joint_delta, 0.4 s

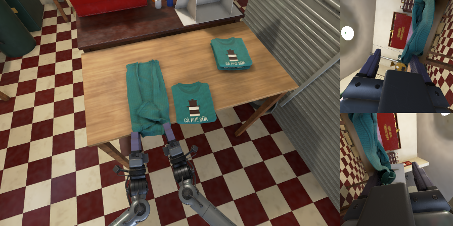R joints 4 10 -56 83 34 24 -76, 499 45 824, 86 42 30, -29 -10 95, 71. L joints -12 14 -45 95 60 23 -80, 449 168 824, 94 17 28, 27 9 -96, 70. Torso joints 357. Base. Head 5 62. Camera 224 5 1472, 47 4 -88, 8 -100 0

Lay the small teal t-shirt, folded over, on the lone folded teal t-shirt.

R498511499532487438493493 L487519504582472370457491 B500500500
